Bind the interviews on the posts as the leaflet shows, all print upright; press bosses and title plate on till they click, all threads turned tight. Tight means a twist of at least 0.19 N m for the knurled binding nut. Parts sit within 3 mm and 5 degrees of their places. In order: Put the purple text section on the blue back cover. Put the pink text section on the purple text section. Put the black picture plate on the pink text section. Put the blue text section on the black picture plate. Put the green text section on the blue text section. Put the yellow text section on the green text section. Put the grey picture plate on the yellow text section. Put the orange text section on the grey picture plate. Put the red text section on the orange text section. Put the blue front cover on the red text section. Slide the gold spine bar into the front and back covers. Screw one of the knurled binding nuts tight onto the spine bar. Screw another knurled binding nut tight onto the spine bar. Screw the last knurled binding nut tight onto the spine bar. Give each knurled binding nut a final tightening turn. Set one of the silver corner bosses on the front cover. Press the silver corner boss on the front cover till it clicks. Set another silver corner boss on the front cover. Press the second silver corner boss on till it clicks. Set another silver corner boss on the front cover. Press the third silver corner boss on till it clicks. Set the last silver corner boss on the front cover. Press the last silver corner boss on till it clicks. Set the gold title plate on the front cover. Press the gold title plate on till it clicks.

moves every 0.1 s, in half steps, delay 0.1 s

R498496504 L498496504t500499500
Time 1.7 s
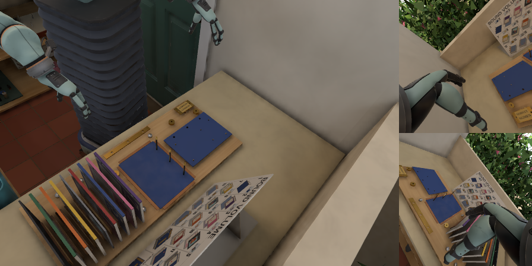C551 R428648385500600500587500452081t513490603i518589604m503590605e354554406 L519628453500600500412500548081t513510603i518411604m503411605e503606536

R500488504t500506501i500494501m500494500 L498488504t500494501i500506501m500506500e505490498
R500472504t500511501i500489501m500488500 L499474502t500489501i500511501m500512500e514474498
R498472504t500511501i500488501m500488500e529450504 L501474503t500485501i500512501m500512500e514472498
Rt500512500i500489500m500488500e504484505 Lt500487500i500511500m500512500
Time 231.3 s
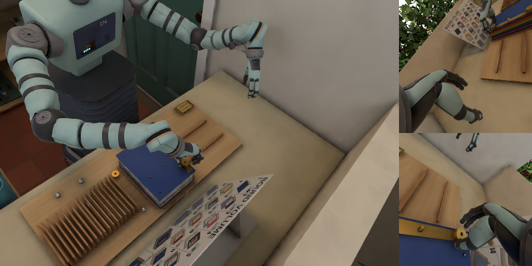C551 R511689372500600500597500526033t508514605i520559605m505559606e416649370 L565672444500600500482500598060t513497604i518424605m504424605e519666510

R467498478t502502500
R496498458
R509498445m499497499
R513500446m499491497
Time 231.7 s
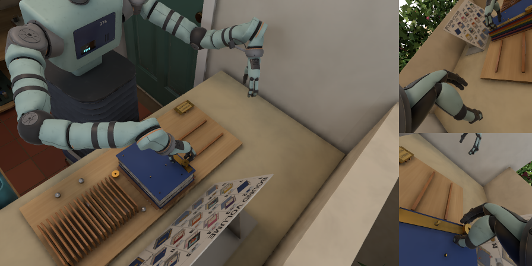C551 R505689371500600500596500527032t513519605i520560605m507567607e410649367 L565672445500600500482500598060t513497604i518424605m504424605e519666511

R525500476i499495500m499492498
R536496516i499492499m500498499
R519494549i500498500
R491494565m500502501
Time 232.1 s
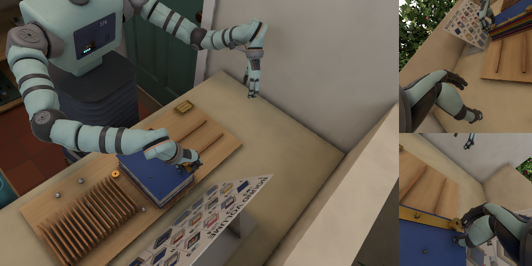C551 R511689366500600500596500526027t513519605i520560605m505558605e417649370 L565672444500600500482500598060t513497604i518424605m504424605e519666510

R462496544
R447496511t504507499
R467498478t501502500
R496498458
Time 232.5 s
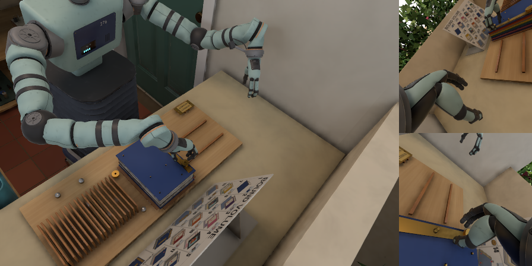C551 R505689374500600499597500526029t513518605i520559605m505560606e410649367 L565672444500600500482500598060t513497604i518424605m504424605e519666510

R509500445m500496499
R513500446m499491498
R525500476i498495499m499492497
R536498516i498493499m500498500
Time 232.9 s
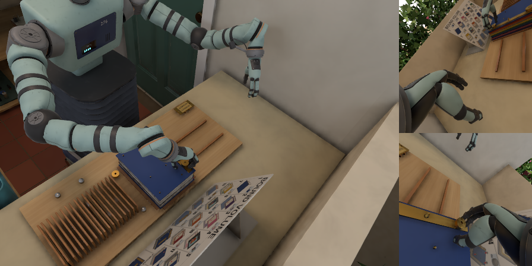C551 R508689365500600500596500527031t513519605i522565606m506561606e413649368 L566673445500600500482500598060t513497604i518424605m504424605e519666510

R519496549m500501500
R489494564i500499500e488494493
R462494544i500501500
R447496511t505506499
